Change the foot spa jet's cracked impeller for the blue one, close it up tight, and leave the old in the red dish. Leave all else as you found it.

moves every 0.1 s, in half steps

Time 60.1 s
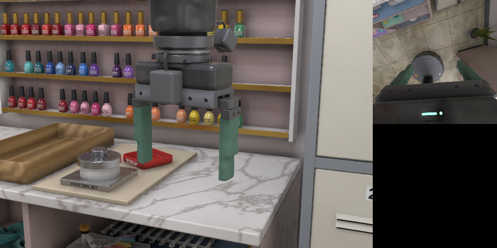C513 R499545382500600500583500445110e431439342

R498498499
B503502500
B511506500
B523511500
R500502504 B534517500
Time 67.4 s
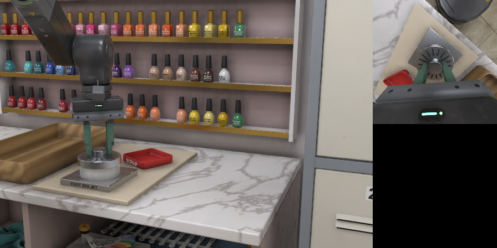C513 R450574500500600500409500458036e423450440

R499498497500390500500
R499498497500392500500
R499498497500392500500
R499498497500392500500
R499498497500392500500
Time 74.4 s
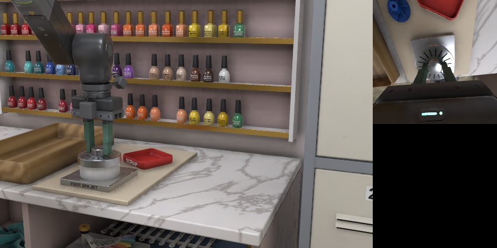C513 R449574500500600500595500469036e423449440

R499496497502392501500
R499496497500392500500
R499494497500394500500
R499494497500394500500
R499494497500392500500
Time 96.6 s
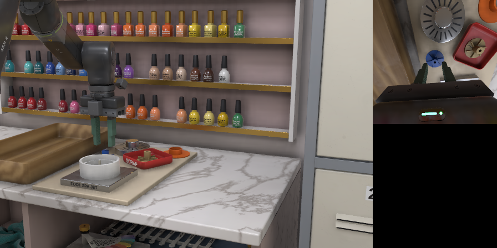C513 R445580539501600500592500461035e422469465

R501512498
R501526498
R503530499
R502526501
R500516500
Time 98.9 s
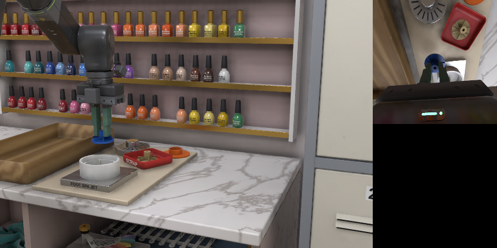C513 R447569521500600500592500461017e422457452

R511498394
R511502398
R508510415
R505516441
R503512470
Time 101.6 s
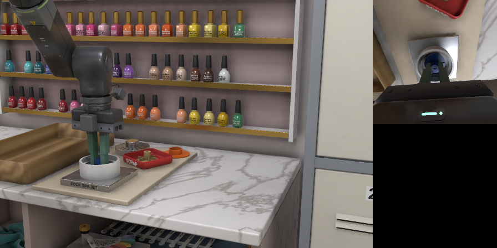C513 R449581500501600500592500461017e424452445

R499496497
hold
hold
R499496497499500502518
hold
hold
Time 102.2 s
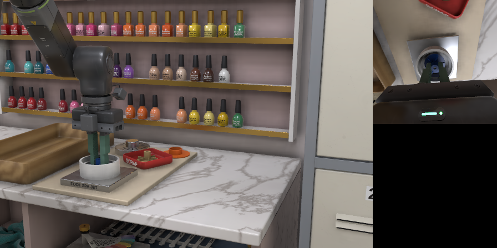C513 R449581500500600500592500461027e424452445

hold
hold
hold
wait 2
R501482498
R505466503
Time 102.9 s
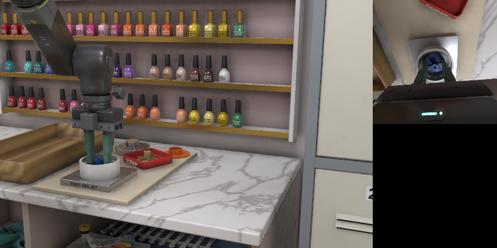C513 R449579500500600499592500461035e424451444

R524464527
R547472556500500500504
R559482574
R564490579501500498508
R565496580
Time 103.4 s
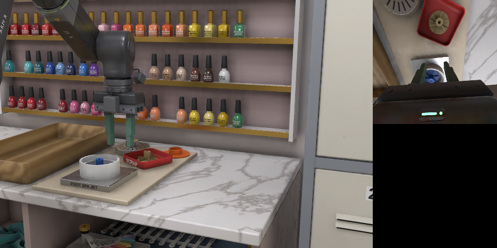C513 R462573515500600499592500461043e430457450

R565498580502500501503
R564498579
R564498579501500498503
R565498580501500498500
R565502580500500500503
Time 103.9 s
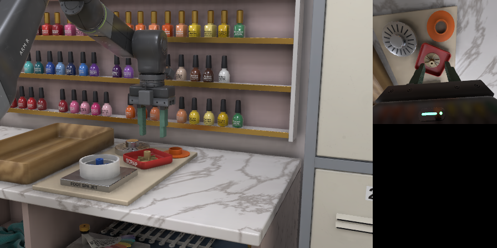C513 R478572535500600499592500461049e440473465

R562512578
R557524571503500499500
R538538547
R516546520
R503528504
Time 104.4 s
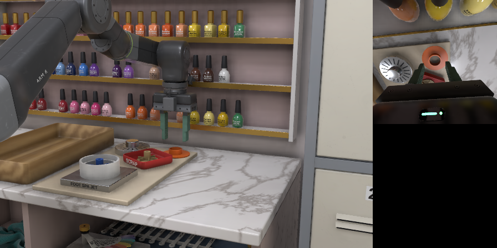C513 R492581553500600500592500461052e447493477

R501508498
hold
hold
R499524497
R499544497500500500494
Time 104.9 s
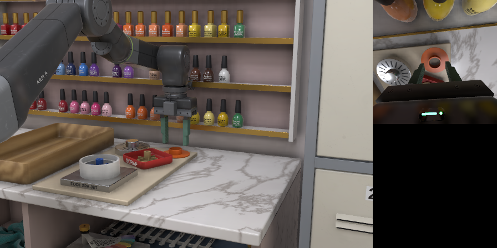C513 R492584553500600500592500461052e448495477

R501534498
R501510498
R499498497
hold
hold
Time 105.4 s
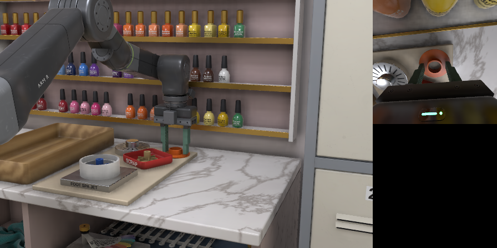C513 R492589553500600500592500461052e448497478

hold
hold
hold
R501498498500500500494
hold
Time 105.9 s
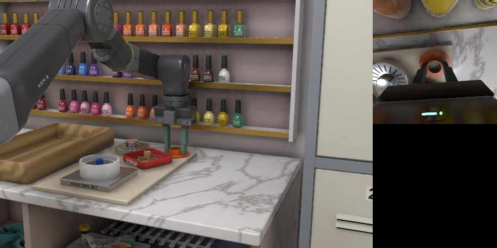C513 R492589553500600500592500461040e448497478

R499498497500500500494
hold
hold
R500498500500500500494
hold
R499498497
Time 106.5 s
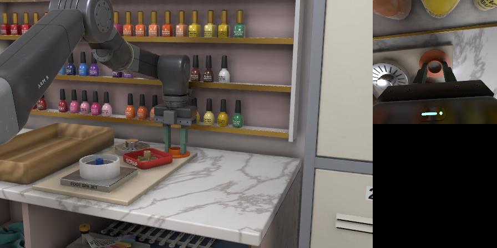C513 R492589553500600500592500461037e448497478

hold
hold
R501474498
R498446495
R485430478
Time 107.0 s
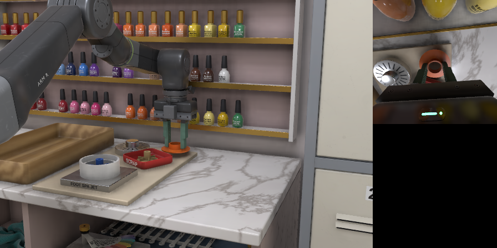C513 R492583553500600500592500461037e447494477

R468430459
R453444441
R444466428
R439484420
R436492418
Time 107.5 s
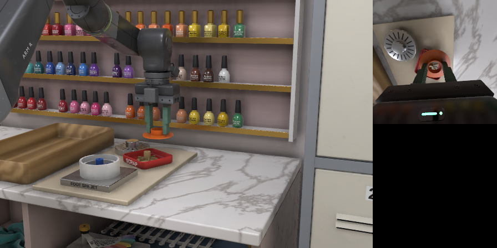C513 R479571537500600500592500461037e439471464

R436498418
R436498418
R436498418
R436498418
R438500418
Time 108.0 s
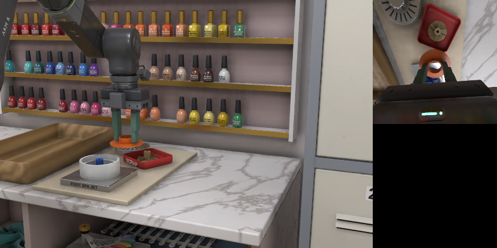C513 R461571515500600500592500461037e429456449

R439500420
R449504435
R463508452
R481508473
hold
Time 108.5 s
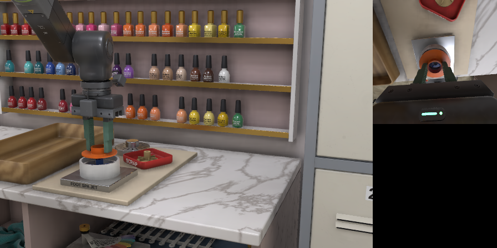C513 R449573500500600500592500461037e423449439

hold
hold
R500508500
R500518500
R501518498
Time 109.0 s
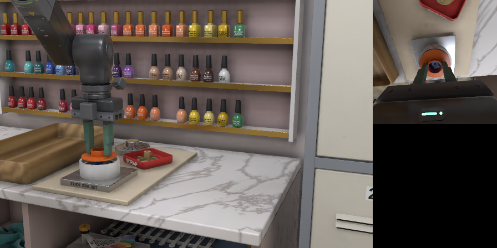C513 R449575500500600500592500461037e423450441

R501514498
R499514497
R499518497
hold
hold
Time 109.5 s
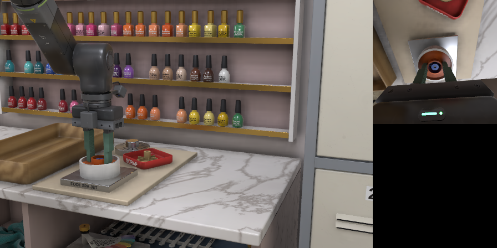C513 R449579500500600500592500461037e424451444

hold
R499500497500500500515
hold
hold
hold
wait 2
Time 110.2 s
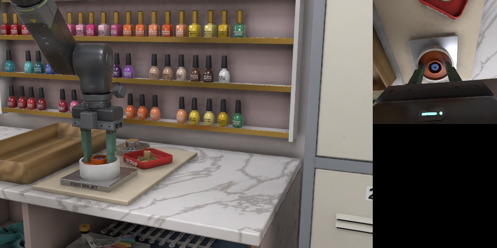C513 R449579500500600500592500461052e424452444

R501482498
R502468505502498501500
R507464536502486501500
R515468572500468500500
R519480593498446499500
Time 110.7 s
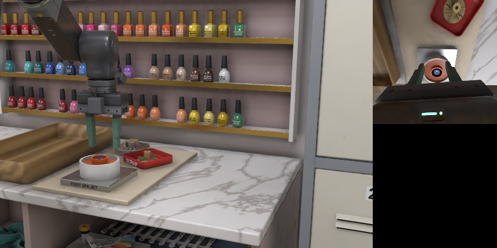C513 R452572511500600500597500478052e424452445

R520492600501428498503
R519498602502418501500
R519498602502414501500
R519498602501412498500
R519498602501412498500
